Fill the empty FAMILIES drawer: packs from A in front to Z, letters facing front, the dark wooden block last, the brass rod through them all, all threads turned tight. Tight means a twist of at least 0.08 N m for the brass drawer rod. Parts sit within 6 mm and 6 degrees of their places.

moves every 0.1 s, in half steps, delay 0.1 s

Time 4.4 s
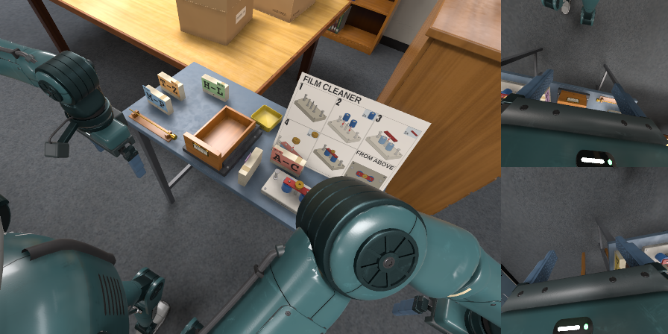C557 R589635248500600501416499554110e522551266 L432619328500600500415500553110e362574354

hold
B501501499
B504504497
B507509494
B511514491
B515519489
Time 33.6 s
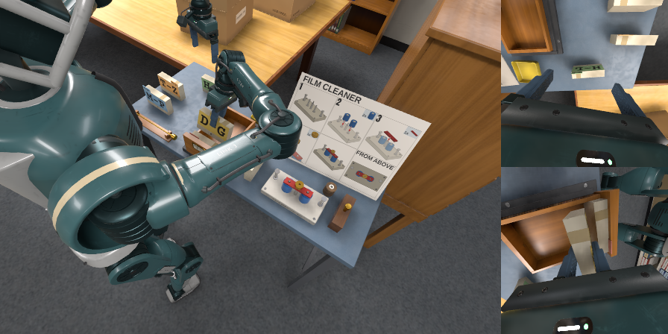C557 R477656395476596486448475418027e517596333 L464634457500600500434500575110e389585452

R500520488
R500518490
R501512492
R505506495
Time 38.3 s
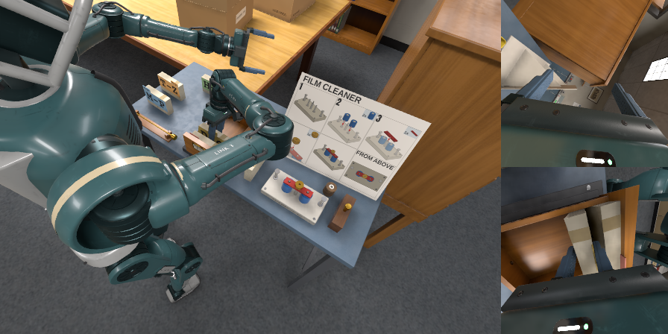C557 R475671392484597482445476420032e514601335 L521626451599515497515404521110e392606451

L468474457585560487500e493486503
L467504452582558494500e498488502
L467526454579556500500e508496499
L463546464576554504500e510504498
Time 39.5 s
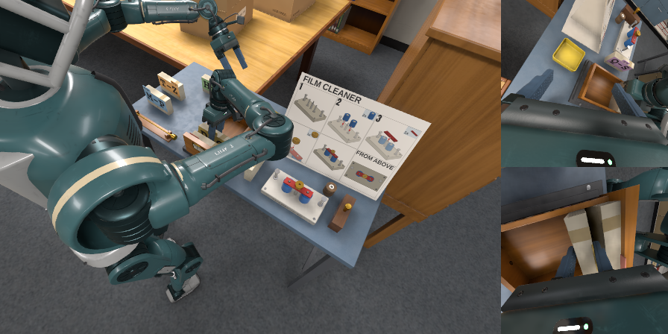C557 R475671392484597482445476420032e514602335 L494644446548577459463475410110e395602451

L445530558538520528500e509504497
L447522559534516527500e508500499
L451516555530514527500e509502497
L456510548526510526500e510502498
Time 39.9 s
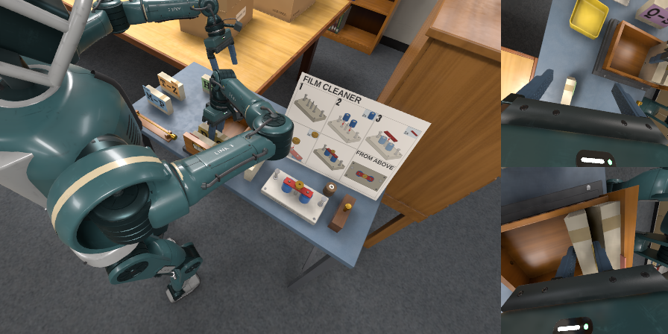C557 R475671392484597482445476420032e514601335 L482651459525594478453493412110e396603450

L461506543521508523500e509502497
L464504537517506521500e506498499
L471500530516504517500e504500499
L476498523512504512500e502500500
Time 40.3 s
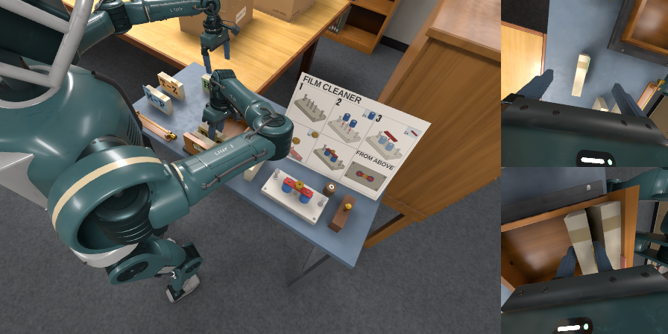C557 R475671392484597482445476420032e514601335 L474652468508599493448498415110e398603450

L483498516507502509500e502504498
L488500510505500507500e502498500
Le502498500
hold
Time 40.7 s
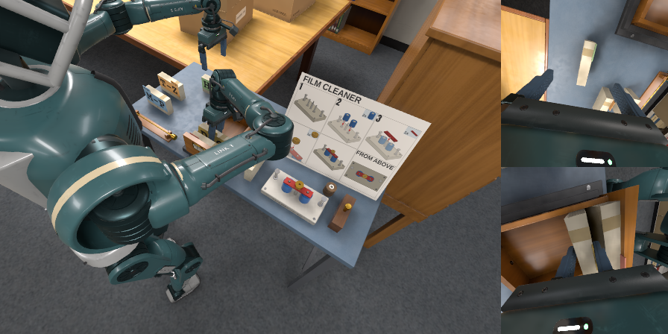C557 R475671392484597482445476420032e514601335 L470652472500600499446500416110e398603450

hold
L500500500
L500500500500500500460
R500484500 L500510500500500500460
R500462500 L500522500500500500460
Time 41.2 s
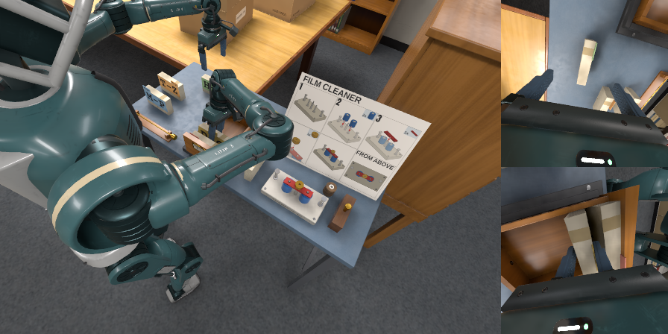C557 R475671392484597482445476420032e514601335 L470652472500600500446500416106e398603450

R509436495 L500532500500500500460
R522422487 L500534500500498500460
R551442471502500498500 L500534498500498500463
R578480455503500496500 L500534498
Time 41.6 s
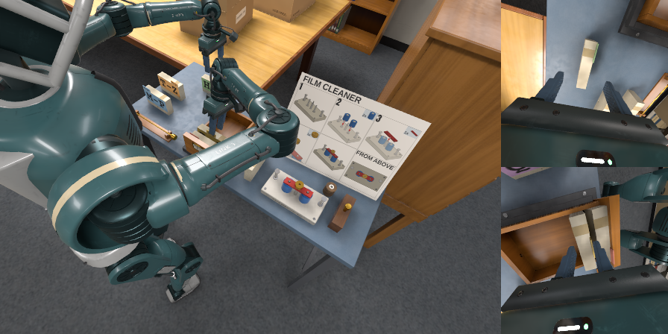C557 R477659391484597483445477420032e517595333 L469658472500600500447500415071e398605450

R593502445503500496500 L500534498
R598506442505500497500 L500534500
R596508442505500497500 L498536500
R596508444503500496500 L498536498500498500500
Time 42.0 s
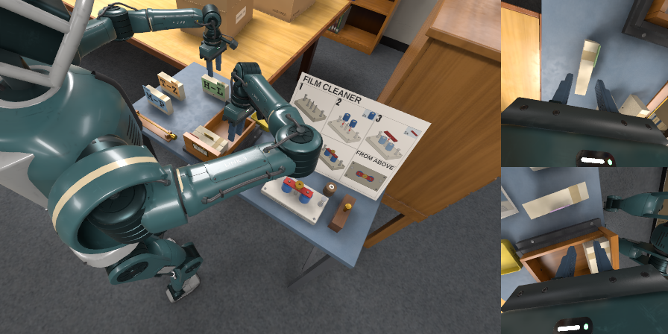C557 R496657381487598486444481419032e525592317 L469665472500600500447500415043e398608449

R596508444503500496500 L500542500
R596506444505500495500 L500550500
R594506443 L502548500
R596506444503500496500 L500540500
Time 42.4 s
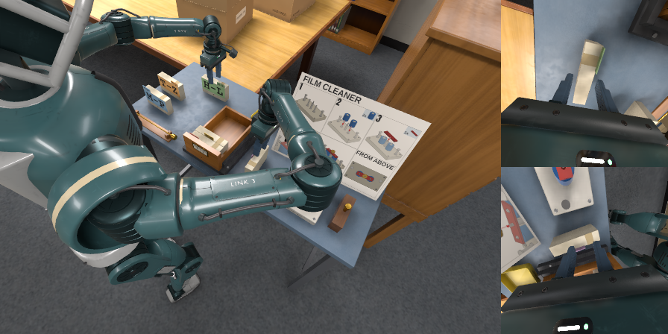C557 R516659368490599489444485419032e530593301 L469674471500600500448500415043e398612448

R596508444505500497500 L500524500
R596508444505500495500 L500510500
R596506444505500495500
R596506444 L500500500
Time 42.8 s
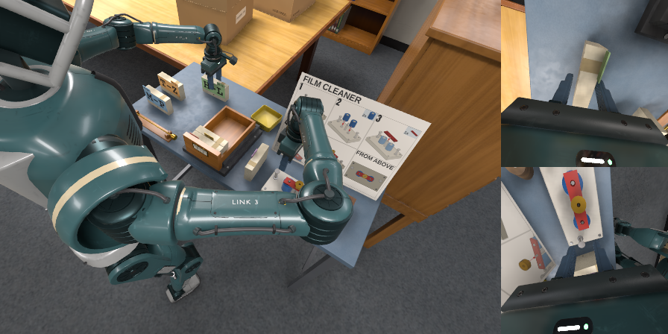C557 R537660356492599492444489418032e531593287 L469680471500600500448500415043e399614447

R594508443505500497500
R596508444505500495500
R596506444505502495500
R595506446505500495500
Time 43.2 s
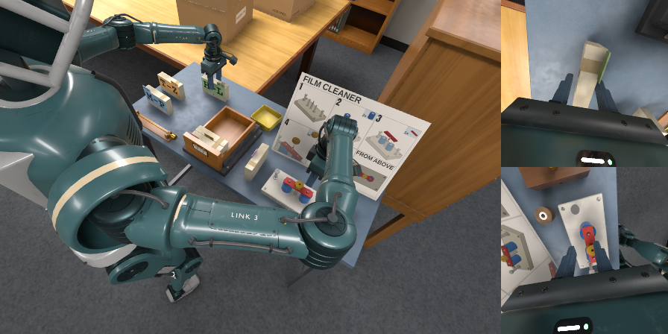C557 R557662344496600496443494418032e530594279 L469680471500600500448500415043e399614447

R595506446505500495500
R591508447505500495500
R569514460
R540520476
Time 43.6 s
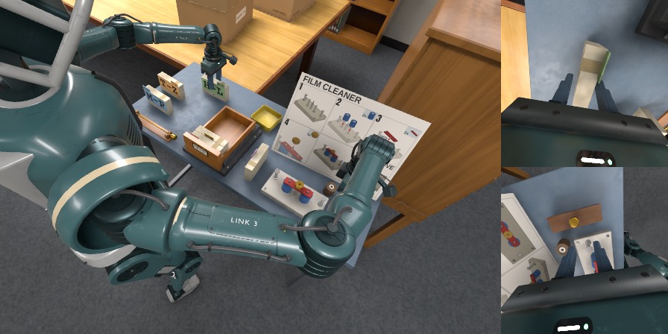C557 R578663332499600499443499418032e530596277 L469680471500600500448500415043e399614447

R517516493500500498500
hold
hold
L500500500500500500460
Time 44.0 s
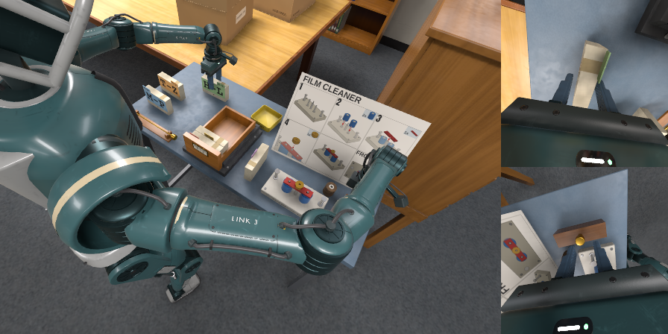C557 R583666329500600500443500418032e530598278 L469680471500600500448500415043e399614447

R500500500 L500500500500500500460
L500500500500500500462
hold
hold
